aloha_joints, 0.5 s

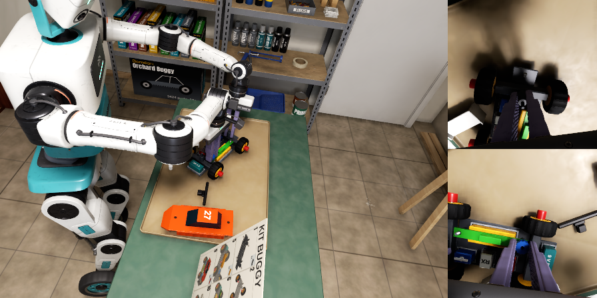R joints 94 22 -106 88 -86 75 108, 486 -87 69, 0 0 -100, -68 -73 0, 23. L joints 80 8 -86 47 -84 82 102, 572 33 64, -11 -23 -97, 90 -43 0, 14. Torso joints 387. Base. Camera 334 -836 901, 17 67 -72, 98 -15 9
[1.402, 0.145, -1.503, 0.826, -1.468, 1.431, 1.781, 0.11, 1.632, 0.389, -1.858, 1.533, -1.501, 1.308, 1.877, 0.18, 0.387, 0.000, 0.000, 0.000]

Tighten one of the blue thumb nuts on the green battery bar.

[1.401, 0.146, -1.502, 0.827, -1.468, 1.429, 1.780, 0.00, 1.642, 0.388, -1.871, 1.536, -1.492, 1.298, 2.841, 0.30, 0.388, 0.000, 0.000, 0.000]
